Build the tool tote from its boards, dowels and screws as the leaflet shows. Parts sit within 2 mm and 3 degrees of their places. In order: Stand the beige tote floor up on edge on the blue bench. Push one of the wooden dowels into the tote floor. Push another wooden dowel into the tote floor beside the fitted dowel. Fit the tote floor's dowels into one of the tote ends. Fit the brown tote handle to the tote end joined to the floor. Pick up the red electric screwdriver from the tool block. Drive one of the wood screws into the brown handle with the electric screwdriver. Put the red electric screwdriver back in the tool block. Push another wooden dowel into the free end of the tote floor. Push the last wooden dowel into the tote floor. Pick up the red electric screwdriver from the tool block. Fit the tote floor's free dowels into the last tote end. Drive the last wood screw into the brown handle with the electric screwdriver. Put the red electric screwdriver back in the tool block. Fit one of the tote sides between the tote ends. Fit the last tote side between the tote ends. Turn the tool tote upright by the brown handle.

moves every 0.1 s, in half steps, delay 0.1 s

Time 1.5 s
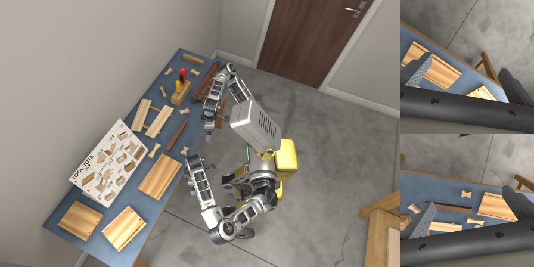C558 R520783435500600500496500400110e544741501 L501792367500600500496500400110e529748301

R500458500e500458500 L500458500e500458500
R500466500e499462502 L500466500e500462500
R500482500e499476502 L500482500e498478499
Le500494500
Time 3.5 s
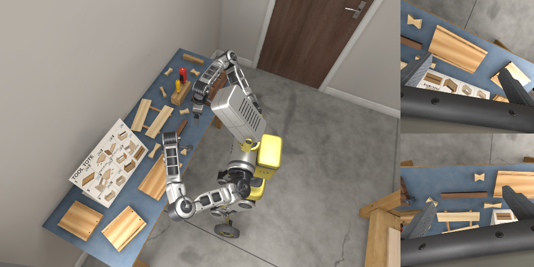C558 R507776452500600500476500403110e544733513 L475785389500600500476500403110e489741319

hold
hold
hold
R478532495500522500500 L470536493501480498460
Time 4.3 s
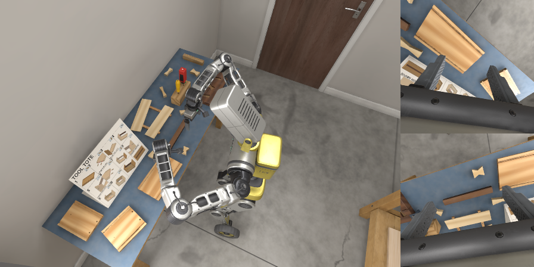C558 R497791450501600499442499418102e536736510 L461802386502600501510501400056e486749318

R451572487497552501460 L433582484500452500460
R451574487497552501460 L433582484500454500470e487530510
R450574489498552499460 L433582484503454499500
R450572489498552499465 L433580484503454499500
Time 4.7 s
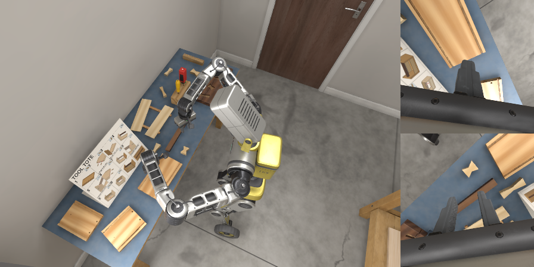C558 R486807447501600497415499447022e528741506 L446820382503600502545501410000e483756320

R451572487499552502500 L433582484501452498500
R451572487499552502500 L432582485500452500500
R451572487498552499500e462528468 L433580484500454500500
R451572487498552499500e462530466 L435580484501454498500
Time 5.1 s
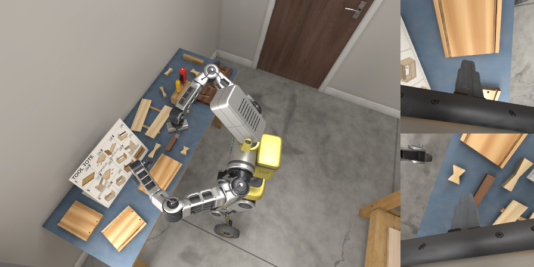C558 R475824444500600496401499485000e519747499 L431838378503600503574500432000e479766327

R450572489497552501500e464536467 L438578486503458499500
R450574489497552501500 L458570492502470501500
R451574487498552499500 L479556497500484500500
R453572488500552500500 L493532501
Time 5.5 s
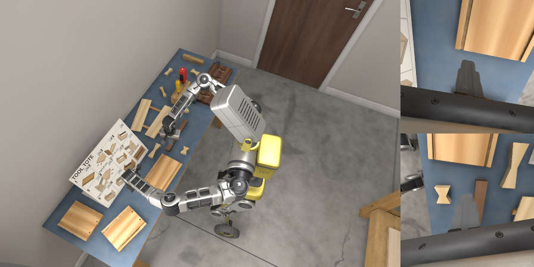C558 R464840441499600495403500525000e511757491 L422854376504600504587499451000e477776335

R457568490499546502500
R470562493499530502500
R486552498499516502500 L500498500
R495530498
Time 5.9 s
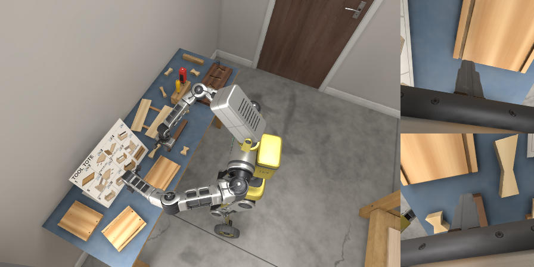C558 R457854440497600495412500548000e507766485 L422855376503600505587499451000e477777336

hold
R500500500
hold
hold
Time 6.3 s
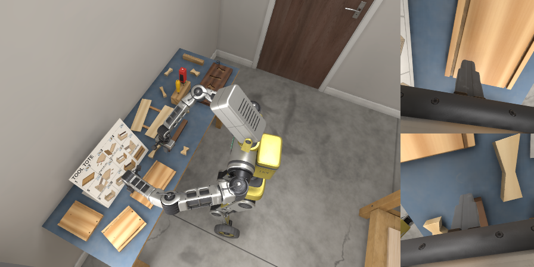C558 R457855440497600495413500549000e507767485 L422855376503600505587499451000e477777336

hold
R479490469505502509500 L471490472506502511500
R455482439512506518500 L444482445511504520500
R451480428515506522500 L437482435513506521500
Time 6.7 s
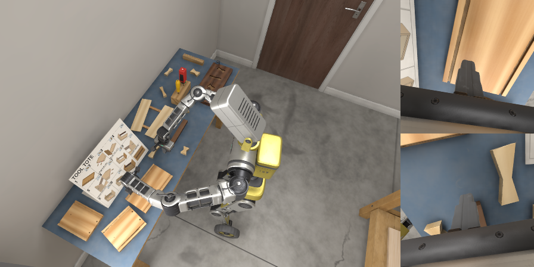C558 R452853433490600499414492550000e505766477 L416853370496600509586508450000e478777331

R458488438511504520500 L446490444512506518500
R471508461507504514500 L465508465507504514500
R486524483 L483524484504500506500
R495520496 L495522496501500503500
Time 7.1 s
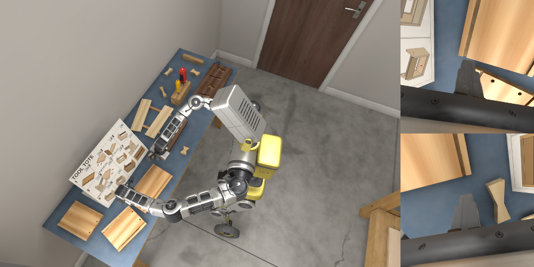C558 R446854424481598506417480552000e502768466 L408854362487598515584519449000e479779328

R500508500
L500500500500500500500
hold
hold
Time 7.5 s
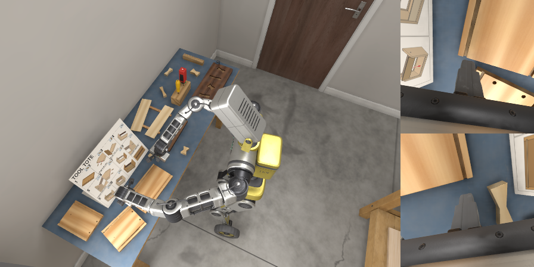C558 R446855424481598506417480552000e502768465 L407855361486598515584520449000e479780328

R493516490 L493516495500502500500
R487532481 L486532487
R491536485 L489536491
R496528494e501528492 L495530496
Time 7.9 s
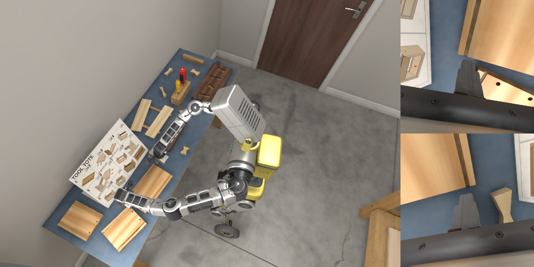C558 R444861421481598506417481552000e502774461 L405861360486598515583520448000e479784332

R500524500501502503500e501526498 L498524499
R500524500e502520496 L500522500
R499516497500500500500e501512494 L500514500
R497504497 L501504503
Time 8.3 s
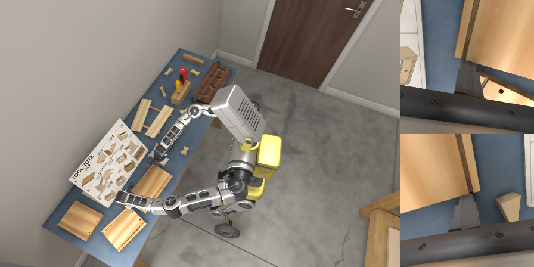C558 R444865421480598506417480552000e502778460 L405865360486598515583520448000e479787334

R496500494 L505500509
R494500489 L507500510
R493500486 L508500512
R491498481 L511500520
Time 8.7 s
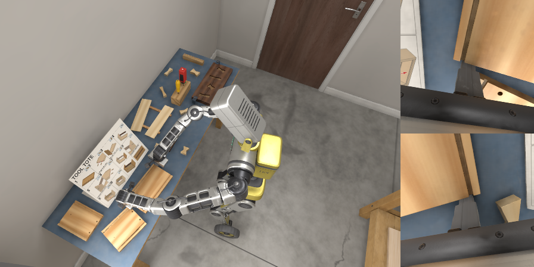C558 R443865421481598508417480552000e502779458 L406865360485598514583520448000e479786333

R489498475e504516486 L513502525
R489496471e503518488 L515502531
R490494469 L515498535
R491486470 L517492536
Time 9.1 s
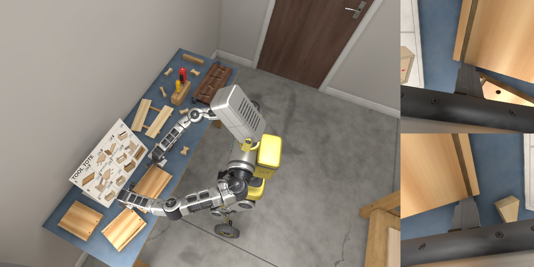C558 R442865420482598510417480552000e502782457 L406865359484598511584520449000e479785331

R497466468 L520470535509506495500
R503446464 L525452533
R509438460 L529444528e505456469
R510438458 L533444525e508456466
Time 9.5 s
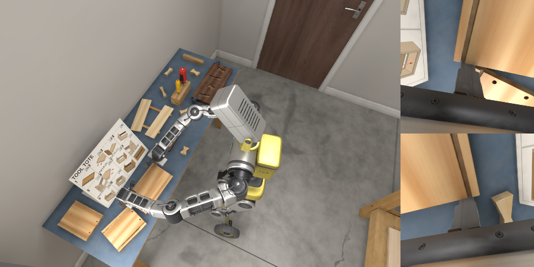C558 R444857419482598510417479552000e502775459 L408856358483598511583520449000e480779325

R512440457492498508500 L535446524512504499500e512466457
R517444455494496513500 L541450522514506502500
R518450453500496520500 L541456520519506511500
R515454456505496528500 L539460521525506518500
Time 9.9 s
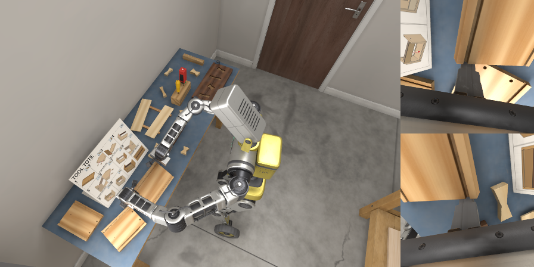C558 R449847416476596514419472551000e502765461 L413846355477596515582528450000e485772312

R506458461509496534500 L532466527527506523500
R494460469509496534500e505466474 L520468535526506525500
R484464478509494534500e501490483 L507470543528508525500
R476466481511494535500e500500485 L501472546528508525500
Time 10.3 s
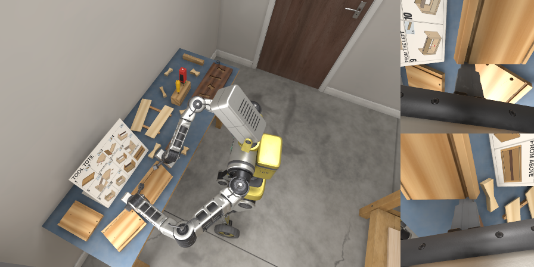C558 R450840415455585527428448545000e503758457 L414839354457586528573552455000e494771300

R473470482511494535500e499506482 L499474548527508527500
R473474482512494533500e499512482 L499476548527508527500
R474478484513492534500e498520484 L498482549525508526500
R473480486513492534500e497524481 L497484551525510526500
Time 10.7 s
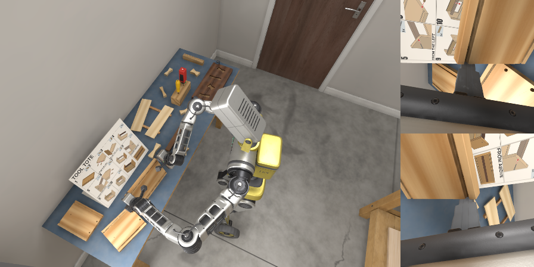C558 R446836417440571537440429537000e503759455 L410835356441571537560570462000e498772296

R472484485513492534500e497530481 L497486551527510529500
R473484486512492533500e498528484 L500488550525510526500
R482490481506492522500e499520487 L510494548518512514500
Re501506494 L516496544511510505500
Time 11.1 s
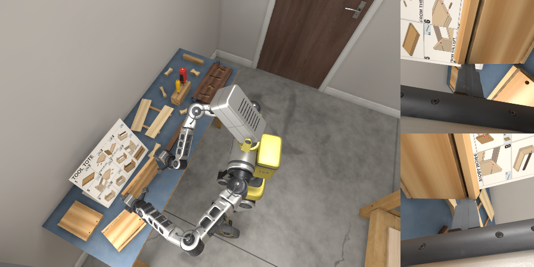C558 R442833420426550545458413526000e502766452 L406833359428552546544586472000e501779294

hold
hold
hold
R493494475501490512500e500514491 L518498543513512510500
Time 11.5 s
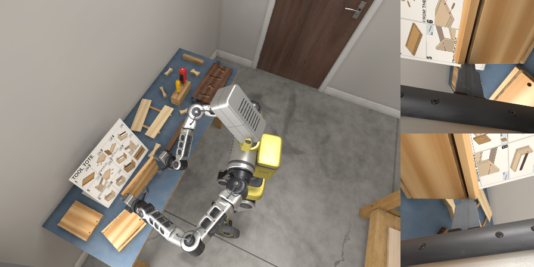C558 R442833420426549545458413526000e502766452 L406833359427551546543586473000e501780294

R493494475508490521500e499530487 L518496543518512519500
R494496473505492518500e500524485 L520500539516512514500
Re500510489 L520496539
R493494475
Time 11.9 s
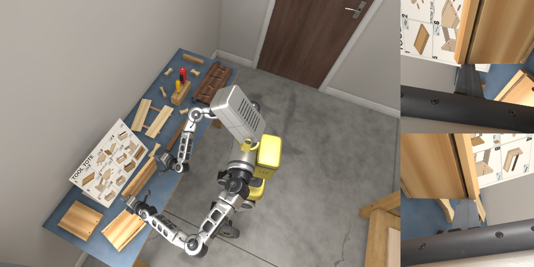C558 R442833420422539548466408521000e502771450 L406833359423541549534591478000e505788293

hold
hold
R493498475497490503500 L519504541
R493502475 L519508541
R494506473 L519510541507512499500
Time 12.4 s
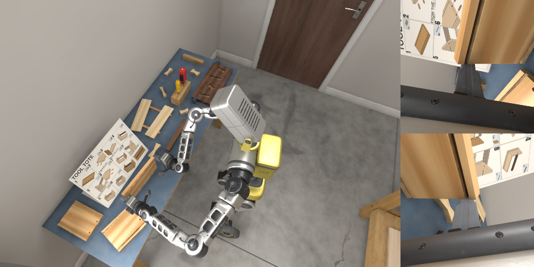C558 R442834420421539548466408520000e502772450 L406834359423541549534591478000e505789293

R494504473497492501500 L518510539
R498500479 L514506532
R502500486 L510504526
R505500493 L506504520
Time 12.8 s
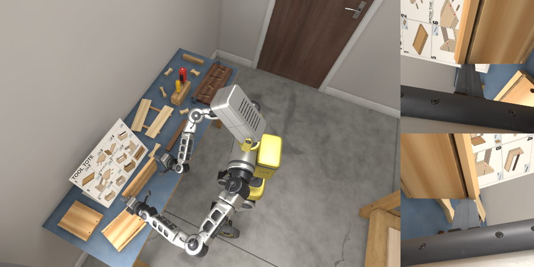C558 R443834419421539548467408520000e502772450 L406834359423540550534592479000e504788293

R506498501 L503502512
R506496507 L499502502
R506498511 L494500493
R505500509 L495498491
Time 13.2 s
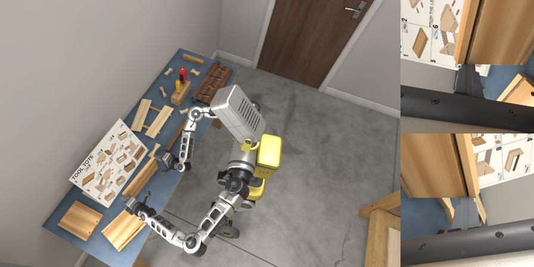C558 R444834420420539545466408520000e502771453 L405835359425539554534592479000e502785294

R503498503
hold
hold
R499474502 L500472500
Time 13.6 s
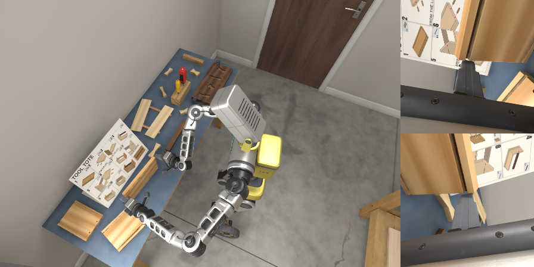C558 R445834421420539545466408520000e502770454 L405835359426539554534592479000e502784294

R501448503 L501446503
R508450508496504498500 L504444506496500494500
R512468512493508497500 L506458511492500488500
R511476516490510498500 L504460511492500488500
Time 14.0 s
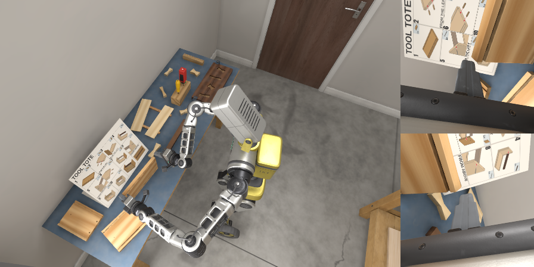C558 R446825422421541545466409523000e502764457 L405825359427543553536590478000e500771294

R514480517488510497500 L507466514490500487500e486418522
R517484521489512495500 L509470510489498486500e484420530
R519490521489514495500 L509474510488498484500e488426532
R519492521487514494500 L507472510488500484500e495450522
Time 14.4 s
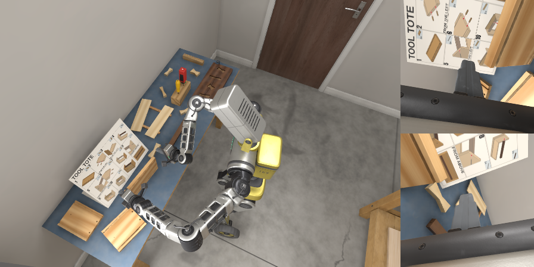C558 R449821427426547548466412533000e503761463 L407818362431554549546584472000e498753300

R519492521487514494500 L510474513488500482500e500474511
R522490525485516495510 L513478521487500479540e496488509
R535486539475526491507 L525486542479500469540e482488527
R548482554468534488510e515486566 L537494564472498459536e464486552
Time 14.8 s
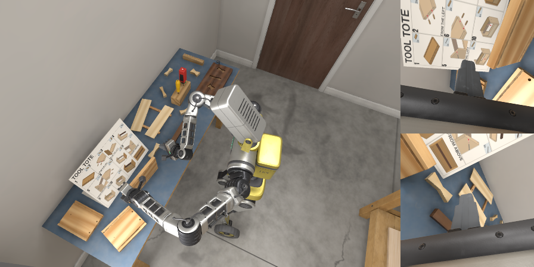C558 R454819432434556551467419548006e504760471 L410812366441568543558573463021e496749304

R552480560464536487500e524470570 L545502577467498455500e452490570
R555478559465538485517e530470572 L548510576467498455500e445500585
R556478555465540485500e533484578 L545524568468498453500
R555480555463540486500 L541540560468498453500
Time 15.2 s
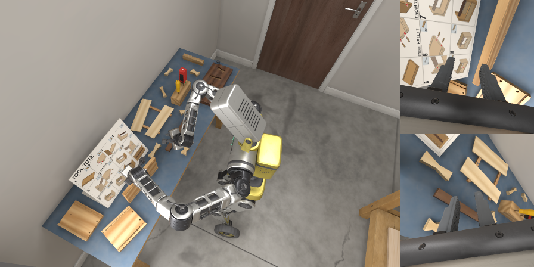C558 R466814445456575548477438575026e510755487 L419813382468592523578539451042e485748322

R555478555463538486500 L538558552467498455500
R555478553465538485500 L533566539470498458500
R554476552465538485500 L518542519483500475500
R552476551465538485500 L505512504
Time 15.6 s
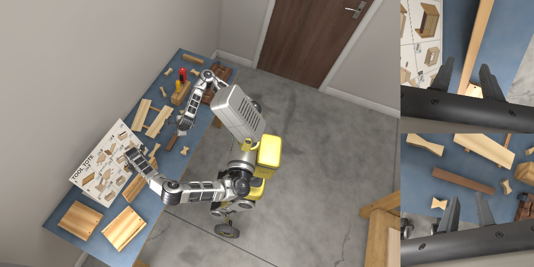C558 R478809456477591535496464593026e521756506 L427826393500600501585501447042e478754344

R554474550464538487500
R554474550464538487500
R553476549463538484500 L498500499
R546478544467534486500
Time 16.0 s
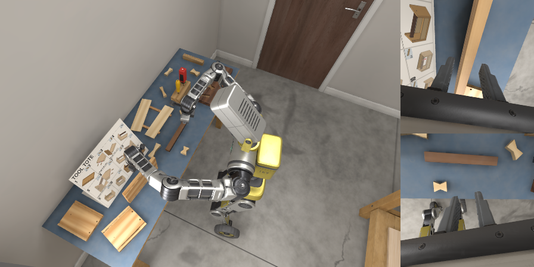C558 R490804468494599512522490597026e538759520 L427826392500600500585500447042e478754344

R526486525482520492500
hold
R498500499
hold
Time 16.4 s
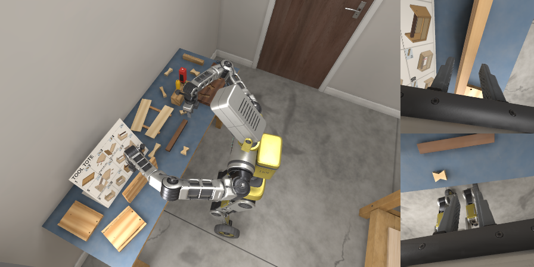C558 R495801472500600500534500594026e543760524 L427826392500600500585500447042e478754344

L502504501
L503524499
L503544499
L502552501
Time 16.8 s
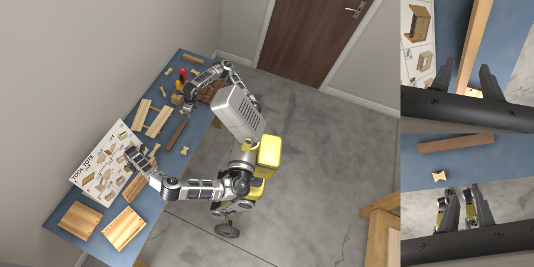C558 R495801472500600500534500594026e543760524 L427828392500600500585500447042e477755344

L502550501
L500550500499502502500
L498550499
L500550500
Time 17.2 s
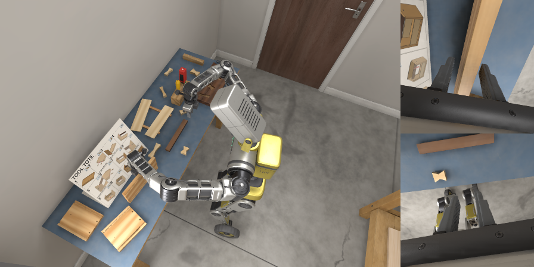C558 R495801472500600500534500594026e543760524 L428841392500600500584500446042e476762345

L500544500
L500524500
L500506500
hold
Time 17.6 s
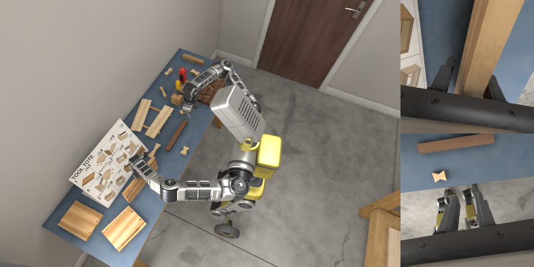C558 R495801472500600500534500594026e543760524 L428848392500600500584500446042e476766346

L500500500500500500460
L500500500500500500460
L500500500500500500469
hold
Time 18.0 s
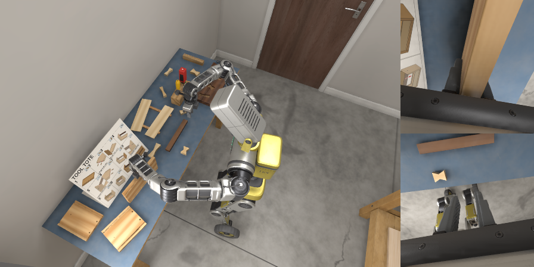C558 R495801472500600500534500594026e543760524 L428848392500600500584500446018e476766346

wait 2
L500468500
L500436500
L507418499e509446484
L522422494
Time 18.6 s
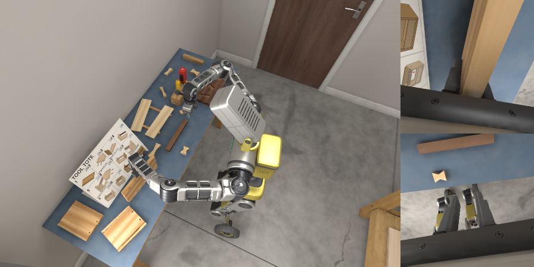C558 R495801472500600500534500594026e543760524 L428839392500600500584500446018e477759343

L549448487
L579478480
L594494476
L597498477
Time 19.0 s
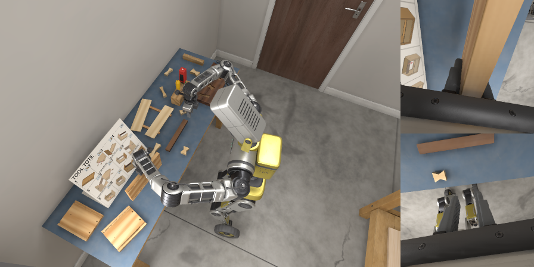C558 R495801472500600500534500594026e543760524 L441831389499600500584501446018e481750332

L597498477e522492440
L591498477e520500445
L557498486e513496471
L519498495e504494495
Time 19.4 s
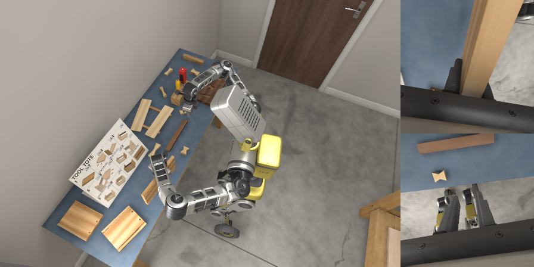C558 R495801472500600500534500594026e543760524 L461830384499600500584501446018e485748321

hold
R500500500
B499500500
B493500500
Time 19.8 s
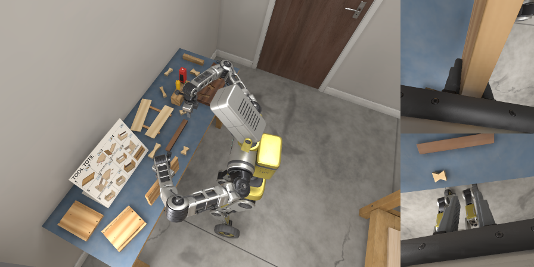C558 R495801472500600500534500594026e543760524 L462831384500600500584500446018e485748321

B481500500
B468500500
B457500500
B448500499
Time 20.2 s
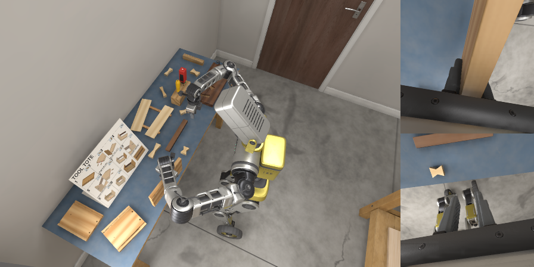C558 R504801470500600500534500594026e556760521 L471831382500600500584500446018e497748318

B442500499
B439500500
B439500500
B442500499
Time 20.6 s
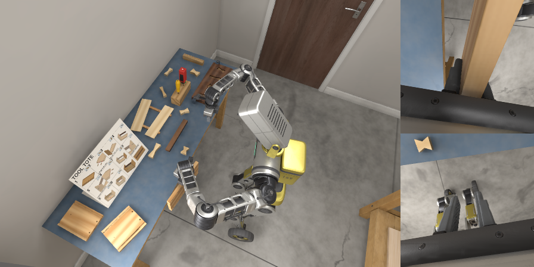C558 R530801464500600500534500594026e582760514 L496831375500600500584500446018e523748312

B449500499
B457500500
B468500500
B481500500
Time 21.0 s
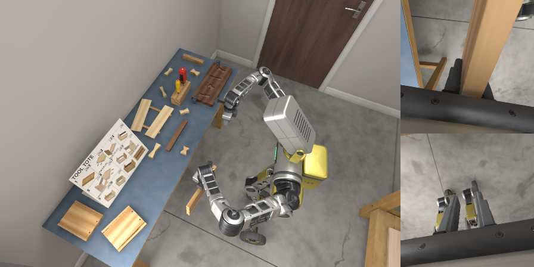C558 R551801459500600500534500594026e601760510 L518830370499600500584500446018e542748308

B493500499
B500500495
B502500488
B501500480
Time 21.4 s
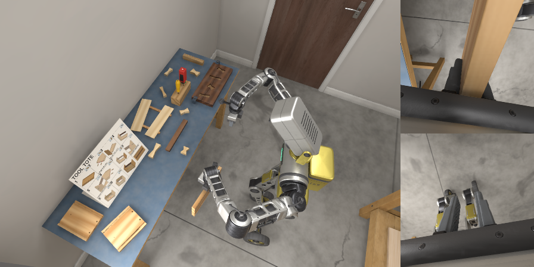C558 R554801459500600500535500594026e604760510 L520831371500600500584500445018e542748309

L501498503 B499500472
R502500501 L501498503 B499500464
B499500456
B500500450
